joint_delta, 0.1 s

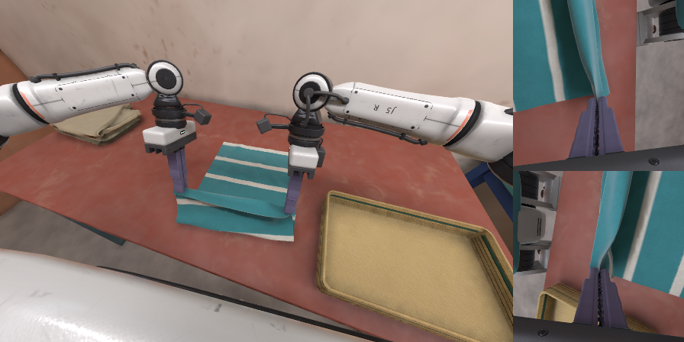R joints 90 15 -91 88 -68 96 -17, 362 -22 906, -39 -1 -92, 92 2 -39, 3. L joints 89 54 -89 102 107 -105 -39, 361 271 906, -40 0 -92, -92 -2 40, 3. Torso joints 324. Base. Head 12 50. Camera 146 16 1288, 63 13 -77, 21 -98 0

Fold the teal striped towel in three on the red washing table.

R497519502534504492520502 L498500502518502503512502 B510500506
